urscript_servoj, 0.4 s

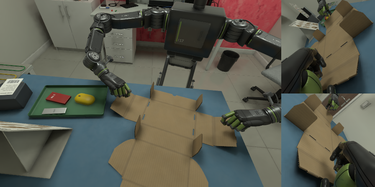R joints 85 62 -97 83 144 -52 -88, 519 -251 842, 21 27 -94, 12 95 30, 27, tips 16 18 106, 16 77 108, 6 43 74, -10 40 66, -22 39 59. L joints 83 63 -94 85 141 -51 -85, 517 251 843, 22 -27 -94, -14 94 -30, 28, tips 16 -17 106, 16 -76 107, 6 -43 74, -10 -40 66, -21 -39 60. Torso joints 311. Base. Camera 932 -34 1367, -66 -19 -73, -32 95 4
servoj([1.4873, 1.0903, -1.6851, 1.4569, 2.5052, -0.9121, -1.5343]) # right
rq_move(183) # right
set_thumb([0.016, 0.018, 0.106]) # right
set_index([0.016, 0.077, 0.108]) # right
set_middle([0.006, 0.043, 0.074]) # right
set_ring([-0.010, 0.040, 0.066]) # right
set_little([-0.022, 0.039, 0.059]) # right
servoj([1.4526, 1.1051, -1.6332, 1.4839, 2.4620, -0.8983, -1.4910]) # left
rq_move(181) # left
set_thumb([0.016, -0.017, 0.106]) # left
set_index([0.016, -0.076, 0.107]) # left
set_middle([0.006, -0.043, 0.074]) # left
set_ring([-0.010, -0.040, 0.066]) # left
set_little([-0.021, -0.039, 0.060]) # left
set_torso([0.311])
set_base([0.000, 0.000, 0.0000])

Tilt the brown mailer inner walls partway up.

servoj([1.2895, 1.1049, -1.4678, 1.4474, 2.7006, -0.9287, -1.6605]) # right
rq_move(190) # right
set_thumb([0.017, 0.020, 0.105]) # right
set_little([-0.022, 0.040, 0.059]) # right
servoj([1.3266, 1.1129, -1.5184, 1.4549, 2.7173, -0.9152, -1.6638]) # left
rq_move(189) # left
set_thumb([0.016, -0.020, 0.105]) # left
set_index([0.016, -0.077, 0.107]) # left
set_ring([-0.010, -0.041, 0.066]) # left
set_little([-0.022, -0.039, 0.060]) # left
set_torso([0.313])
set_base([0.000, 0.000, 0.0001])
